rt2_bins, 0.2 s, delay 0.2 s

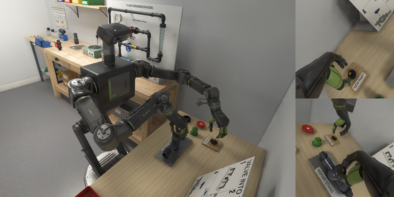R 497 37 116, 0 0 -100, 91 41 0, 22, tips 15 28 124, 24 65 125, 6 65 125, -10 40 66, -22 40 59. L 639 215 85, 0 0 -100, -93 37 0, 40, tips 15 -20 124, 24 -75 126, 6 -74 125, -10 -40 66, -21 -39 59. Base. Camera 773 -592 713, -52 68 -51, 77 63 5

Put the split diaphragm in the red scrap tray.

0 128 128 128 128 128 128 220 128 132 128 127 125 128 128 124 128 128 128 128 128 128 128 128 128 128 128 128 128 149 128 128 128 128 128 128 128 128 128 128 128 128 128 128 128 128 128 128
